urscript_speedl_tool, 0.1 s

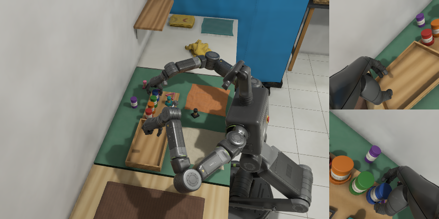R -75 1260 1404, 0 100 1, -98 0 21, 58, tips 15 11 125, 24 83 126, 6 83 125, -10 41 66, -21 39 59. L -69 1156 981, 0 100 1, 92 0 -39, 38, tips 15 -21 124, 24 -73 125, 6 -74 125, -10 -41 66, -22 -39 59. Base. Camera 1327, -1 71 71, 100 1 0

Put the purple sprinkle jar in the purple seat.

speedl(in_tool([0.002, 0.010, -0.117, 0.00, 0.00, 0.00]), a=5) # right
rq_move(102) # right
set_thumb([0.000, 0.000, 0.000]) # right
set_index([0.000, 0.000, 0.000]) # right
set_middle([0.000, 0.000, 0.000]) # right
set_ring([0.000, 0.000, 0.000]) # right
set_little([0.000, 0.000, 0.000]) # right
speedl(in_tool([0.000, 0.000, 0.000, 0.00, 0.00, 0.00]), a=5) # left
rq_move(155) # left
set_thumb([0.000, 0.000, 0.000]) # left
set_index([0.000, 0.000, 0.000]) # left
set_middle([0.000, 0.000, 0.000]) # left
set_ring([0.000, 0.000, 0.000]) # left
set_little([0.000, 0.000, 0.000]) # left
set_base([0.000, 0.000, 0.00])
